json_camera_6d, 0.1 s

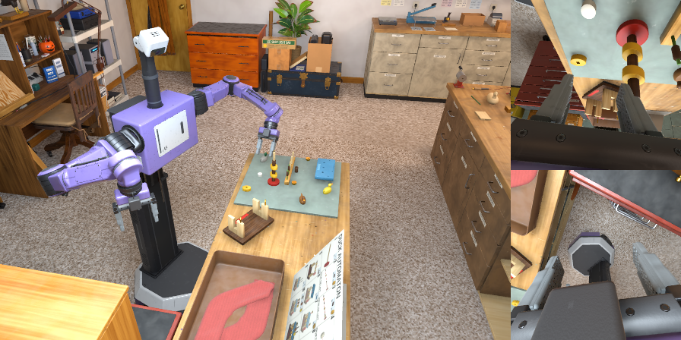R -366 160 1193, 1 83 56, -91 23 -33, 94. L 45 -82 1863, -22 98 0, 92 20 -33, 58. Base. Camera 1130, -1 -83 -56
{"right": {"position": [-0.366, 0.160, 1.193], "rotation": [0.404, 0.508, -0.760, -0.915, 0.234, -0.330], "gripper": 0.094}, "left": {"position": [0.045, -0.082, 1.863], "rotation": [0.318, 0.071, 0.945, 0.923, 0.204, -0.326], "gripper": 0.058}, "base": [0.000, 0.000, 0.000]}

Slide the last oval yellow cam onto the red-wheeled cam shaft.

{"right": {"position": [-0.366, 0.161, 1.193], "rotation": [0.404, 0.508, -0.760, -0.915, 0.234, -0.330], "gripper": 0.094}, "left": {"position": [-0.007, -0.048, 1.859], "rotation": [0.279, 0.063, 0.958, 0.942, 0.177, -0.286], "gripper": 0.058}, "base": [0.000, 0.000, 0.000]}
